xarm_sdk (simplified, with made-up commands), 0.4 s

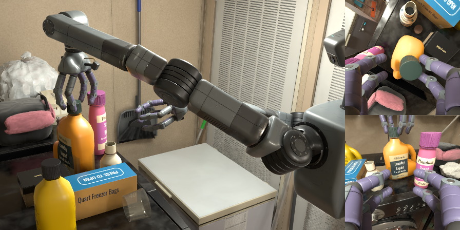R 615 400 1477, 21 94 -26, 98 -21 0, 48, tips 22 -34 176, 22 34 176, -22 34 176, -22 -34 176. L 643 636 1571, 0 0 -100, -54 84 0, 70, tips 22 45 176, 22 -44 176, -22 -44 176, -22 45 176. Camera -562 994 2014, 79 -49 -37, -51 -86 3
right.set_servo_cartesian([614.7, 400.1, 1477.2, 179.7, -74.9, 78.0])
right.set_gripper_position(272)
right.move_thumb(22.1, -34.0, 176.2)
right.move_index(22.1, 33.6, 175.9)
right.move_middle(-22.1, 33.6, 175.9)
right.move_ring(-22.1, -33.5, 175.9)
left.set_servo_cartesian([642.6, 635.9, 1570.8, 179.9, -0.1, -147.2])
left.set_gripper_position(392)
left.move_thumb(21.9, 45.0, 176.2)
left.move_index(22.1, -44.0, 176.0)
left.move_middle(-22.1, -44.4, 175.9)
left.move_ring(-22.1, 44.8, 176.1)

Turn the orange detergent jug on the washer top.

right.set_servo_cartesian([614.6, 400.2, 1477.2, 179.7, -74.9, 77.9])
right.set_gripper_position(273)
right.move_thumb(22.1, -34.0, 176.3)
right.move_index(22.1, 34.0, 176.0)
right.move_middle(-22.1, 34.0, 176.0)
right.move_ring(-22.1, -33.9, 176.0)
left.set_servo_cartesian([635.9, 648.0, 1554.7, 178.4, 0.3, -153.0])
left.set_gripper_position(637)
left.move_thumb(21.9, 66.4, 176.2)
left.move_index(22.1, -66.5, 176.1)
left.move_middle(-22.1, -66.7, 175.9)
left.move_ring(-22.1, 66.9, 176.2)
